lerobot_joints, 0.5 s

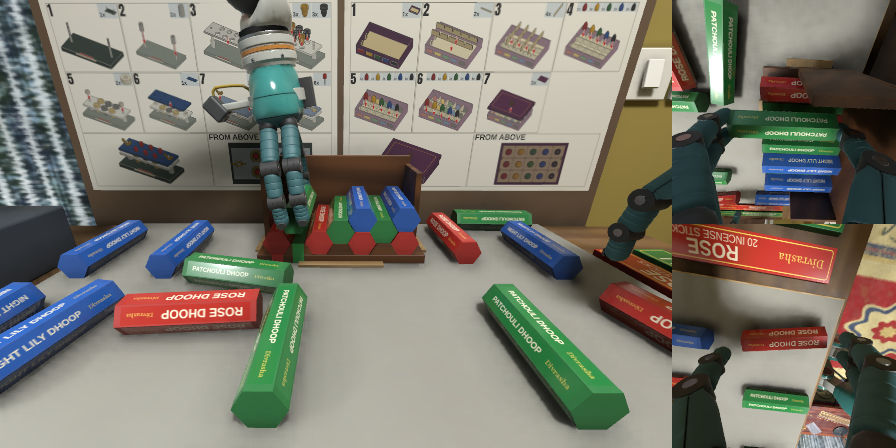R joints 134 88 -124 131 -85 62 49, 381 -279 75, 0 -1 -100, -98 -20 0, 120, tips 0 -69 146, 12 68 147, -12 68 147. L joints 122 45 -101 81 -65 64 54, 561 48 91, 0 -16 -99, 100 -1 0, 110, tips 0 63 146, 12 -64 147, -12 -64 147. Torso joints 420. Base. Head 0 21. Camera 194 0 192, 94 0 -35, 0 -100 0
{"right_j1.pos": 134.0, "right_j2.pos": 88.4, "right_j3.pos": -124.2, "right_j4.pos": 130.7, "right_j5.pos": -84.6, "right_j6.pos": 62.1, "right_j7.pos": 49.4, "right_grip.pos": 95, "right_thumb_x.pos": 0.0, "right_thumb_y.pos": -69.1, "right_thumb_z.pos": 146.0, "right_index_x.pos": 11.5, "right_index_y.pos": 68.1, "right_index_z.pos": 147.2, "right_middle_x.pos": -11.5, "right_middle_y.pos": 67.9, "right_middle_z.pos": 146.9, "left_j1.pos": 121.6, "left_j2.pos": 45.0, "left_j3.pos": -101.4, "left_j4.pos": 81.1, "left_j5.pos": -65.1, "left_j6.pos": 64.4, "left_j7.pos": 53.6, "left_grip.pos": 87, "left_thumb_x.pos": 0.0, "left_thumb_y.pos": 63.1, "left_thumb_z.pos": 146.0, "left_index_x.pos": 11.5, "left_index_y.pos": -63.8, "left_index_z.pos": 147.2, "left_middle_x.pos": -11.5, "left_middle_y.pos": -63.7, "left_middle_z.pos": 147.1, "t1.pos": 420.4, "forward.pos": 0.0, "left.pos": 0.0, "turn_left.pos": 0.0, "pan.pos": 0.1, "tilt.pos": 20.7}

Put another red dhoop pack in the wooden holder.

{"right_j1.pos": 131.5, "right_j2.pos": 87.1, "right_j3.pos": -124.6, "right_j4.pos": 130.7, "right_j5.pos": -87.1, "right_j6.pos": 59.9, "right_j7.pos": 50.9, "right_grip.pos": 95, "right_thumb_x.pos": 0.0, "right_thumb_y.pos": -69.1, "right_thumb_z.pos": 146.1, "right_index_x.pos": 11.5, "right_index_y.pos": 67.7, "right_index_z.pos": 147.7, "right_middle_x.pos": -11.5, "right_middle_y.pos": 67.9, "right_middle_z.pos": 147.0, "left_j1.pos": 120.6, "left_j2.pos": 44.4, "left_j3.pos": -101.7, "left_j4.pos": 80.6, "left_j5.pos": -65.7, "left_j6.pos": 63.5, "left_j7.pos": 53.6, "left_grip.pos": 75, "left_thumb_x.pos": 0.0, "left_thumb_y.pos": 52.9, "left_thumb_z.pos": 148.2, "left_index_x.pos": 11.5, "left_index_y.pos": -55.6, "left_index_z.pos": 149.3, "left_middle_x.pos": -11.5, "left_middle_y.pos": -55.6, "left_middle_z.pos": 148.5, "t1.pos": 420.3, "forward.pos": -0.2, "left.pos": 0.0, "turn_left.pos": 0.0, "pan.pos": 0.0, "tilt.pos": 20.5}
